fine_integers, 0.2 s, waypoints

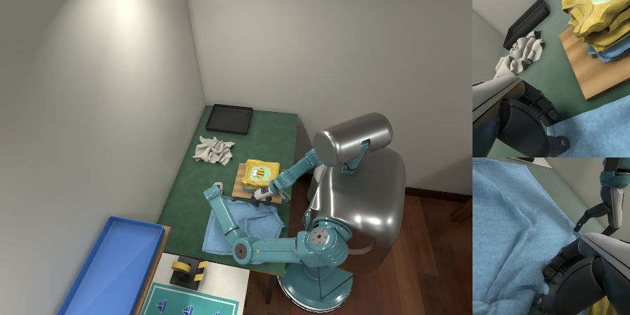R 372 -4 23, 0 0 -100, 91 42 0, 26, tips 15 26 124, 21 67 125, 4 67 125. L 579 46 22, -2 3 -100, -50 87 4, 26, tips 15 -26 125, 21 -67 125, 5 -68 125. Base. Camera 168 592 1195, 30 -54 -78, -90 -42 -5
37250,-404,2270,16928,26463,-4,2619,1505,2611,12400,2111,6719,12514,399,6741,12523,57862,4630,2227,8032,-30271,-550,2640,1509,-2617,12451,2090,-6723,12519,452,-6791,12544,0,0,0

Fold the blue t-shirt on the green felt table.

37249,-405,2109,16921,26466,-8,2602,1532,2630,12386,2103,6735,12502,401,6748,12520,57862,4630,1966,8035,-30274,-548,2635,1526,-2698,12434,2083,-6685,12515,453,-6799,12541,-19,4,3
